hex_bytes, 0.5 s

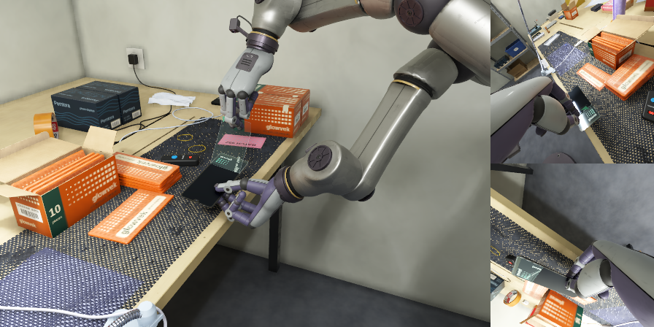R -48 415 699, -89 -2 45, -2 100 1, 0, tips 16 45 136, 23 56 138, 6 59 137, -11 28 71. L -18 300 793, -1 98 20, 54 -16 83, 0, tips 16 -46 136, 23 -57 137, 5 -56 136, -11 -28 71. Camera 469, 0 45 89, 100 0 0

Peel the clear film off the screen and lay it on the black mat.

7C3810807800800800FFF8108008078008008008007F280480080080080C861790800800800FFF800800800800800800800800800800800800
